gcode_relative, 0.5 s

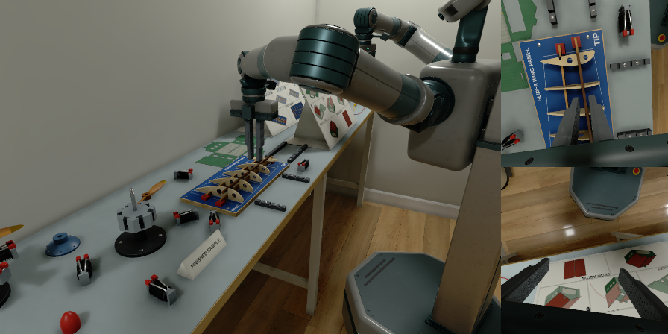R 443 -100 189, 0 0 -100, 0 100 0, 128. L 385 524 79, 0 0 -100, -94 -34 0, 18. Base. Camera -282 1116 433, 69 -60 -40, -66 -75 -2

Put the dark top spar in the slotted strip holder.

T2 G91 G1 X-2.1 Y5.3 Z-12.8 A-0.1 B0.1 C0.5 S17.6
